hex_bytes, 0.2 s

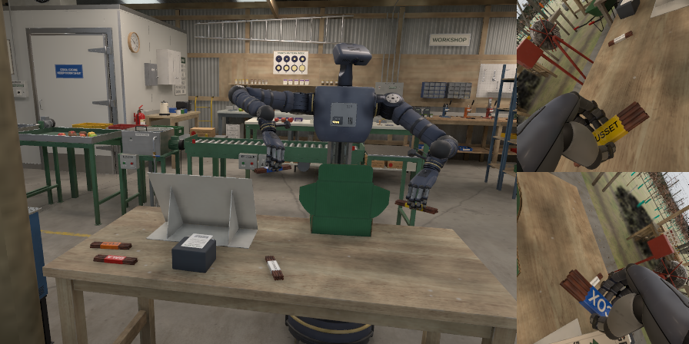R 64 312 1435, -16 98 -8, 48 1 -88, 28, tips 15 26 124, 21 69 125, 3 68 125, -12 66 122, -27 65 109. L 585 418 1317, 2 100 2, 80 -3 61, 28, tips 15 -25 124, 21 -68 126, 4 -68 125, -13 -66 122, -28 -66 110. Base. Camera 611, 0 23 97, 100 -2 0

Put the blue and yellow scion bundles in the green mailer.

9DC6D58A98448078D6DE1800800800800800800800800800800800800800800800800800800800800800DD1800800800800800800800800800800800800800800800800800800
